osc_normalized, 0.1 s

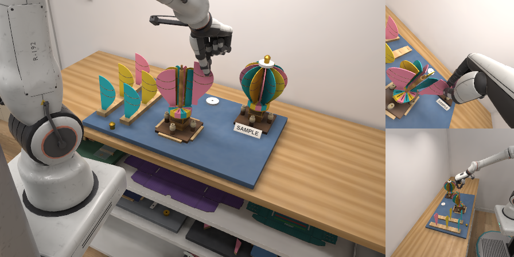R 561 -213 1127, 10 -14 -98, 99 -2 10, 0, tips 21 56 176, 24 75 178, 9 64 89, -15 61 80, -31 59 72. Base. Camera -405 -441 1613, 78 21 -59, 30 -95 5

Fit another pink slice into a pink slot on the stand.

[-0.006, 0.030, -0.020, 0.005, 0.002, 0.008, 1.00, 0.000, 0.000, 0.000, 0.000, 0.000, 0.000, 0.000, 0.000, 0.000, 0.000, 0.000, 0.000, 0.000, 0.000, 0.000, 0.000, 0.000, 0.000]
